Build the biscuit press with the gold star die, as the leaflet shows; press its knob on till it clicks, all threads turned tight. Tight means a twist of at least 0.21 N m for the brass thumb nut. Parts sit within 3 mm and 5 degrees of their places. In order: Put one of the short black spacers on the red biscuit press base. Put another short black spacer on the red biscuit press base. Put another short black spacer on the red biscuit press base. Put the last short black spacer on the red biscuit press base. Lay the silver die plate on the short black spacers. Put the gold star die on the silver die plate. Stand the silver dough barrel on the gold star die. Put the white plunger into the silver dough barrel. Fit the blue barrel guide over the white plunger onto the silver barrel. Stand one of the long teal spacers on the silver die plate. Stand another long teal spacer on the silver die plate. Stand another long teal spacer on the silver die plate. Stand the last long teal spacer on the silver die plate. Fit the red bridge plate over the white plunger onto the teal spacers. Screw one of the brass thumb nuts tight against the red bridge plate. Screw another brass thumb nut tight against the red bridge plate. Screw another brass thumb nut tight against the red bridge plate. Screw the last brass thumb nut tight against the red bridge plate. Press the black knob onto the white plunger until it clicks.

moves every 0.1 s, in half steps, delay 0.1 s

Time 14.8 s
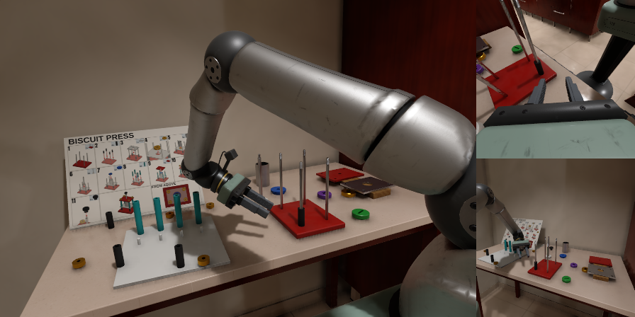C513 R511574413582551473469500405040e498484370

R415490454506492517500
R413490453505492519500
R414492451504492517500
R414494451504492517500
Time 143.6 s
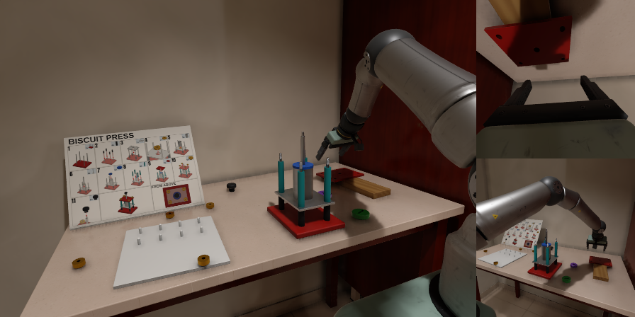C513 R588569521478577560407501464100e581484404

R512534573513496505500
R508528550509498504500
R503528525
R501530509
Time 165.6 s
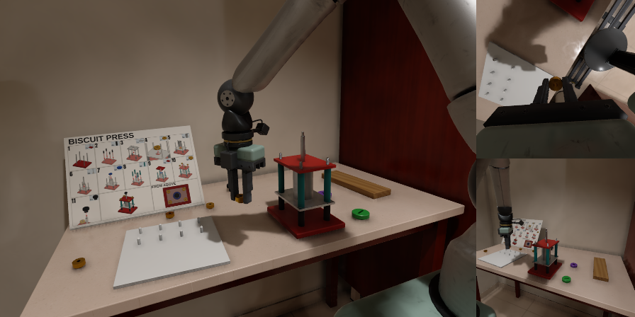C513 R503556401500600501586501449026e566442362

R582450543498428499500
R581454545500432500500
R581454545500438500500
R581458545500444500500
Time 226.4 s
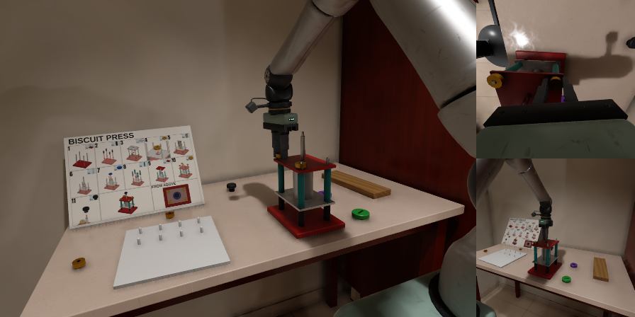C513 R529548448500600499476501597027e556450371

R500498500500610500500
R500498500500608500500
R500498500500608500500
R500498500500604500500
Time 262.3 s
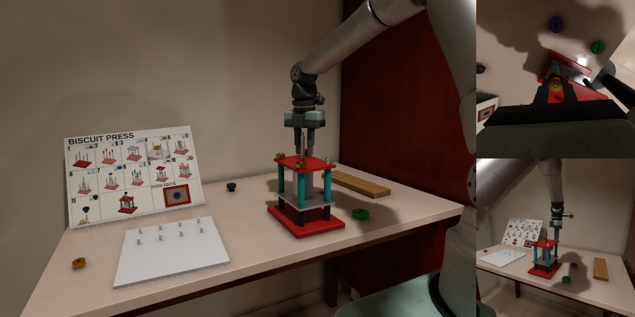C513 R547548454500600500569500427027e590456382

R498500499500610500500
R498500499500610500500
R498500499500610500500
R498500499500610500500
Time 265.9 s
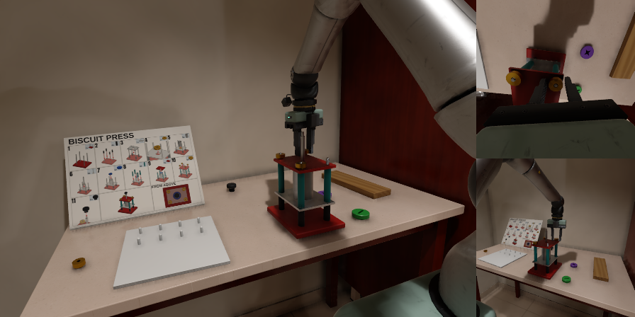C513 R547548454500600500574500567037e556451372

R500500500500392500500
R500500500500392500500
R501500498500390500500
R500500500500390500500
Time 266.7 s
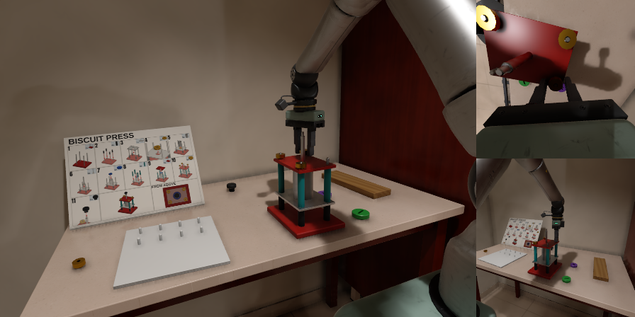C513 R547548454500600500426500567037e567450375

R500500500498392499500
R503500499498390499500
R500502500500390500500
R500500500500392500500
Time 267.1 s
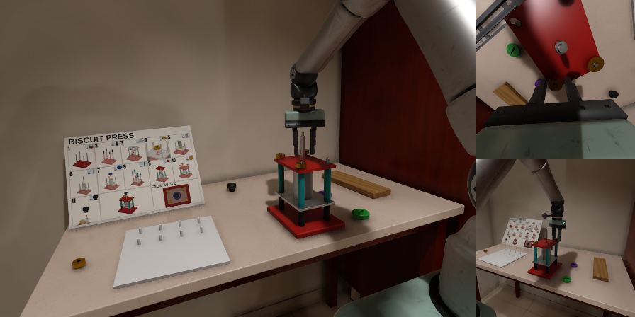C513 R547548454500600499400500501037e571451376

R500500500500392500500
R500500500500390500500e531504508
R500500500500390500500
R500500500500392500500
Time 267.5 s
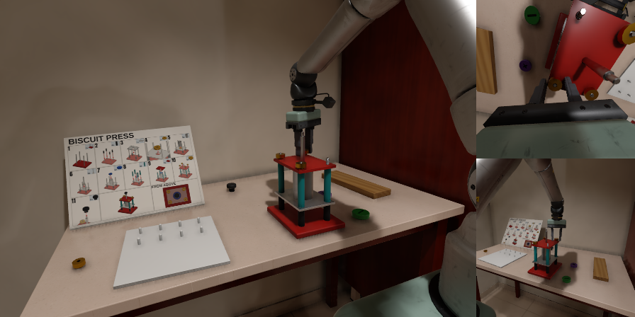C513 R547548454501600500440500420037e579452378

R500500500500392500500
R500500500500392500500
R500500500500392500500
R500500500500390500500
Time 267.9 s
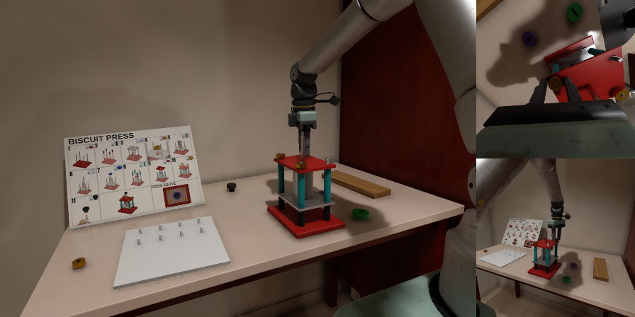C513 R547548454500600500509500400037e583453379

R500500500500390500500e536514512
R500500500500392500500
R500500500500392500500
R500502500500392500500
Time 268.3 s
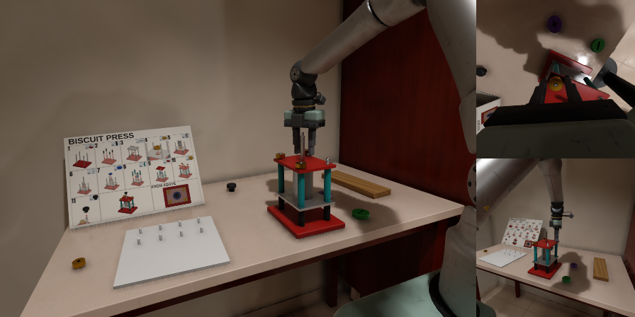C513 R547548454500600500580500440037e590455382

R502502501500392500500
R500500500500392500500
R498500499500400500500
R500500500500416500500
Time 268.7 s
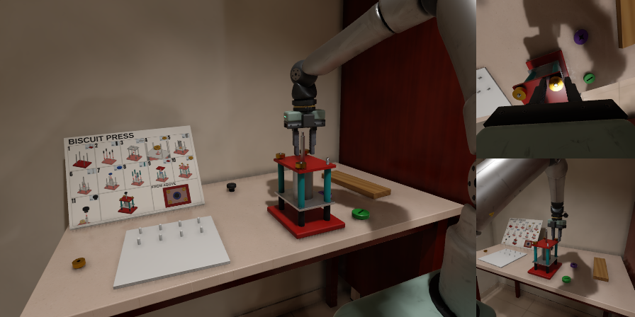C513 R547548454500600500597500526037e598460385

R502500501500452500500
R500500500500484500500
hold
hold
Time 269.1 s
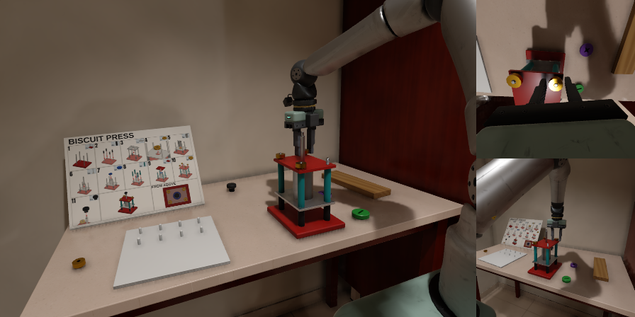C513 R547548454500600500589500546037e600462385

R500500500499500502464
hold
hold
hold
hold
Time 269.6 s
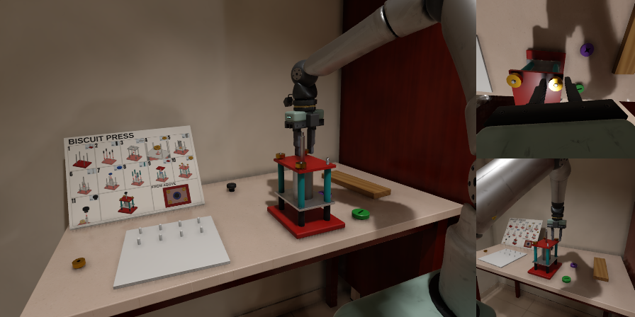C513 R547548454499600500589501546037e600462385

hold
hold
hold
R498500499500506500500
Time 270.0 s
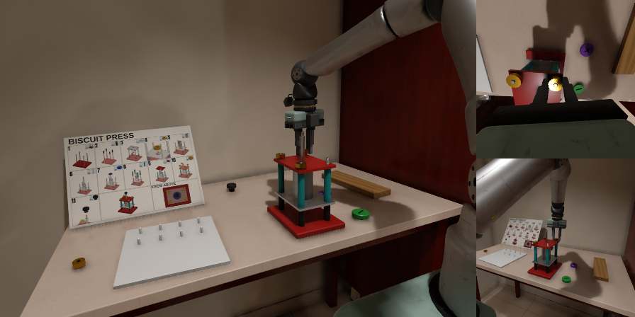C513 R548548454499600500589501546027e600462385

R498500499500536500500
R498500499500570500500
R498500499500592500500e476486490
R498500499500604500500
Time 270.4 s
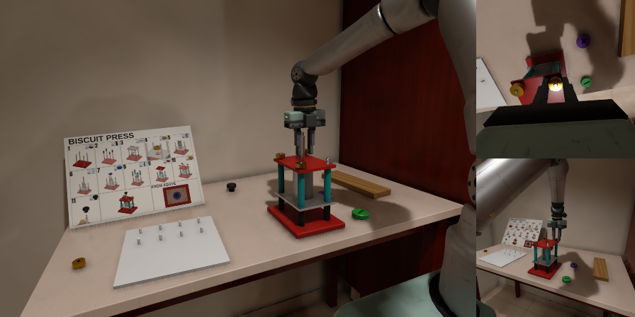C513 R547548454499600500600501502027e597459384

R498500499500608500500
R500500500500610500500
R500500500500610500500
R500500500500610500500
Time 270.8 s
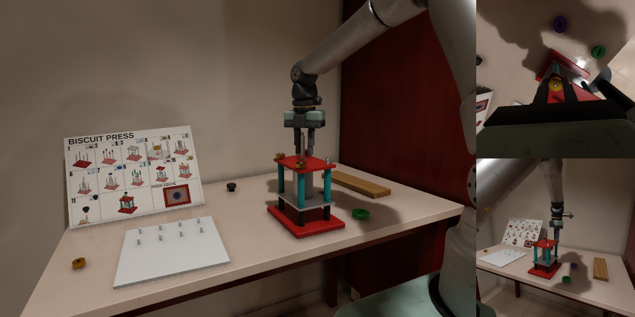C513 R547548454500600501576500435027e591456382

R500500500500610500500
R500500500500610500500
R500500500500608500500
R500500500500608500500
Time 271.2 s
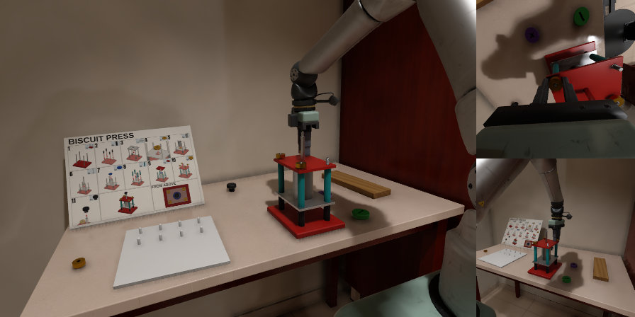C513 R547548454500600500492500400027e582453379

R500498500500610500500e479492494
R500498500500610500500
R500498500500608500500
R499498497500608500500
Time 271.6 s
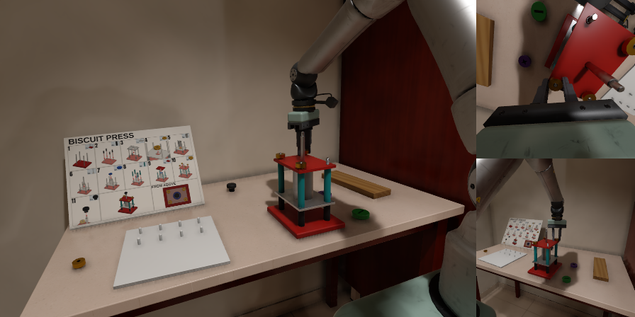C513 R547548454501600500421500439027e577451378

R499498497500608500500
R499498497500608500500
R499498497500610500500
R499498497500610500500
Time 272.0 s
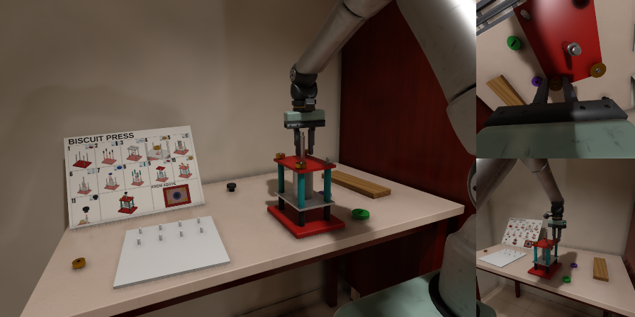C513 R548548454501600500402501518027e570450376

R498498499500608500500
R498498499500608500500
R498498499500610500500
R498498499500610500500
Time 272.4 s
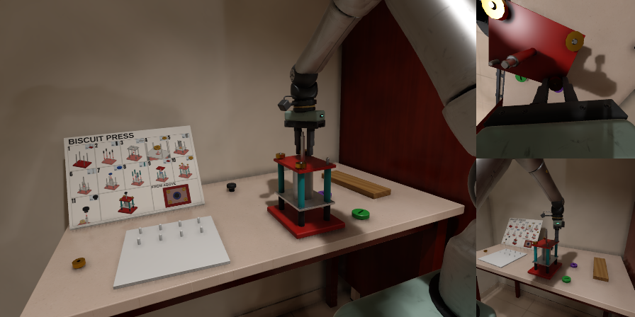C513 R548548454500600499447501585027e565450375

R498498499500608500500e481500493
R498498499500608500500
R498498499502610501500
R498498499502610501500
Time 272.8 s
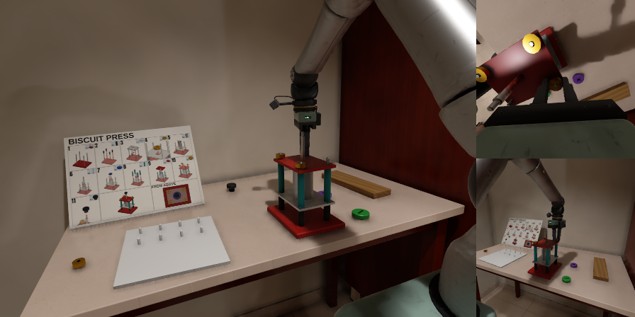C513 R548548454500600500527501596027e560451373

R498498499500608500500
R498498499500606500500
R498498499500600500500
R498498499500584500500
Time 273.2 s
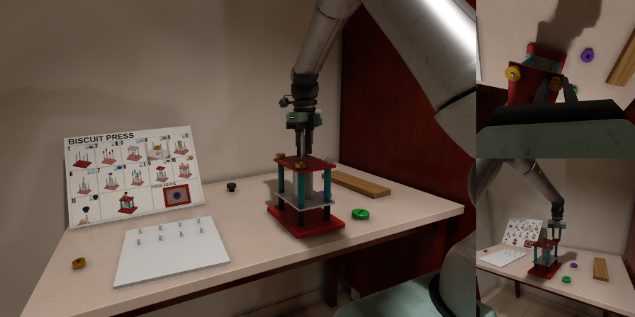C513 R548548454499600500583501555027e555451372

R498498499500550500500
hold
R498496499500502500500
hold
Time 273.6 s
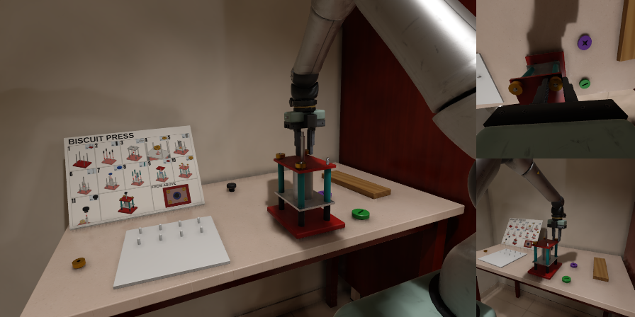C513 R547548454500600500596500526027e552452372

R498496499500498500510
R498496499500498500509
R500500500500492500500
R502502501500464500500
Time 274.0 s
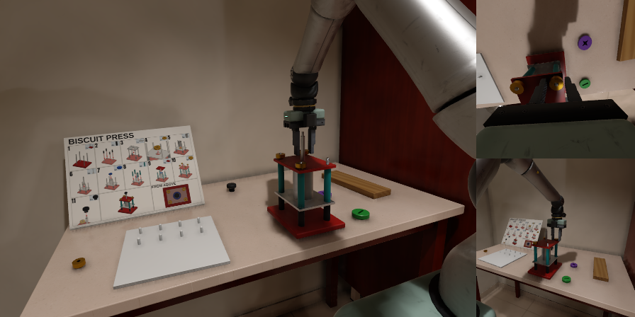C513 R547548454499600500596501527036e552451372

R502502501500430500500
R502500501500406500500
R500500500500396500500
R501500498500392500500e532494506
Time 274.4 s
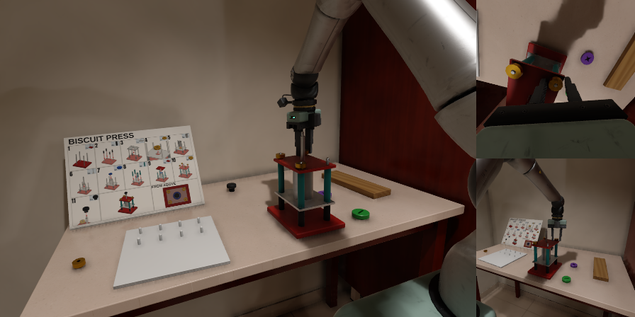C513 R547548454499600500567500574036e555451372

R500500500500390500500
R500500500500392500500
R498500499500392500500
R500500500500392500500
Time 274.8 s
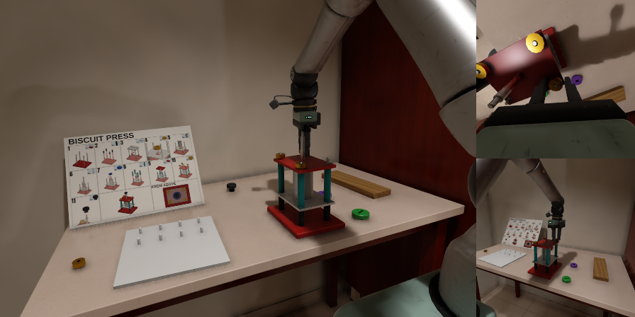C513 R547548454500600500490500600036e562450374

R502500501500390500500
R500500500500390500500
R500500500500392500500
R500500500500392500500
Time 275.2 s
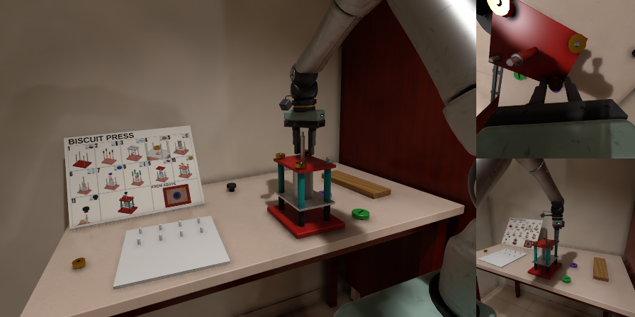C513 R547548454500600500419500559036e567450375

R500500500500390500500e531504508
R500500500500392500500
R502500501500392500500
R500500500500390500500
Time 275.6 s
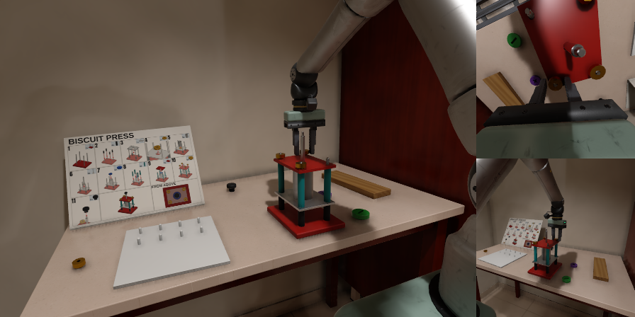C513 R547548454500600500404500470036e574451377

R500500500501390498500
R500500500501392498500
R500500500500392500500
R500500500500390500500
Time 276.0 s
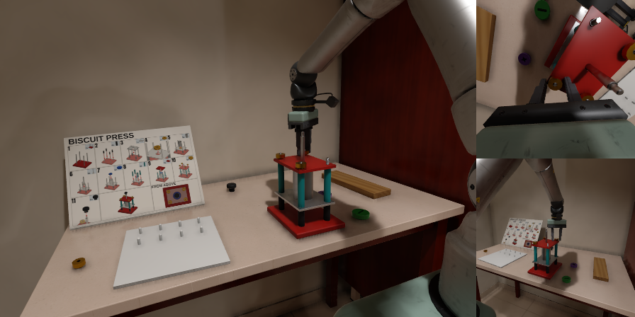C513 R547548454501600500449501414036e578451378

R500500500500390500500
R500500500500392500500e534512511
R500500500500392500500
R500502500500392500500
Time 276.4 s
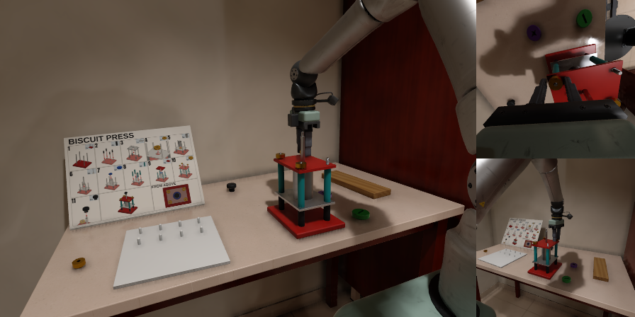C513 R547548454500600501529501404036e585453380

R500500500500390500500
R500500500500390500500
R500500500500392500500
R500500500500392500500
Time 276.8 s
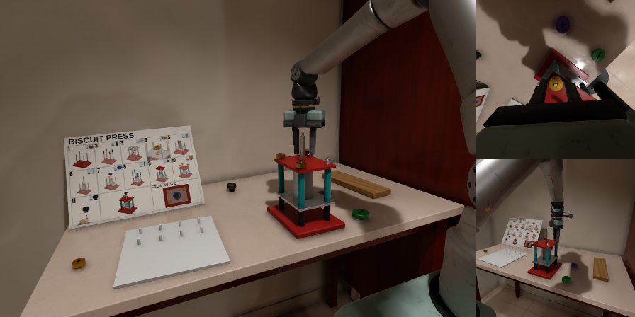C513 R547548454500600500591500458036e592456382

R500500500500394500500
R500500500500402500500e534522513
R500502500500416500500
R500502500500450500500
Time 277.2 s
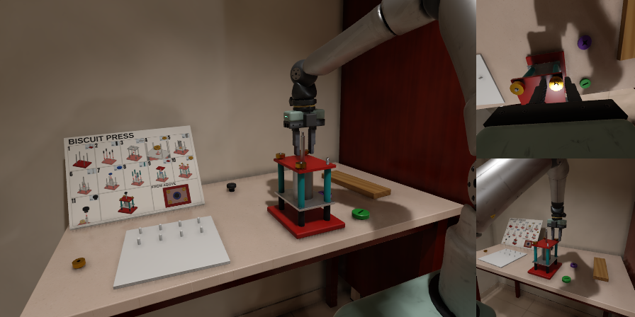C513 R547548454500600500594500533036e598461385

hold
R500500500500498500500
hold
R500500500500500500464
hold
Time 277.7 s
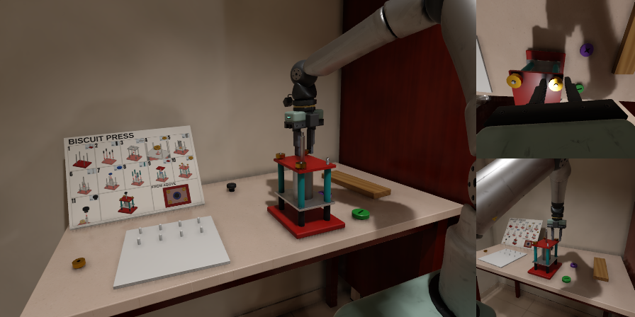C513 R547548454500600500589500546036e600462386

hold
hold
R498500499500508500500
R498500499500540500500
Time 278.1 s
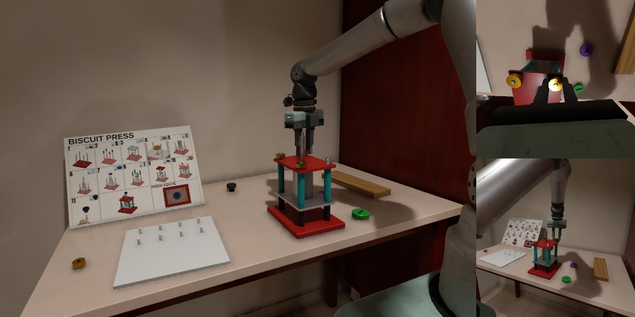C513 R547548454500600500589500546026e600462386

R498500499500574500500
R498500499500596500500
R498500499500606500500
R498500499500608500500
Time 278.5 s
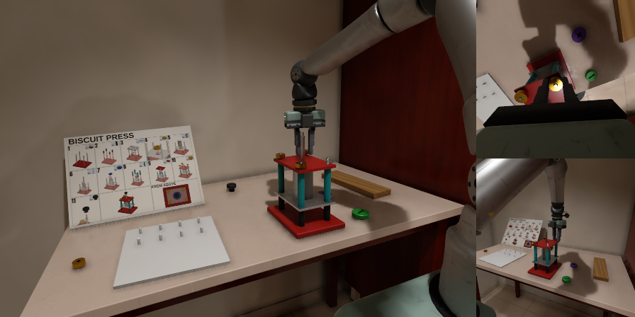C513 R547548454500600500599500489026e596459384

R498500499500610500500
R498500499500610500500
R498500499500608500500e474486490
R498498499500610500500
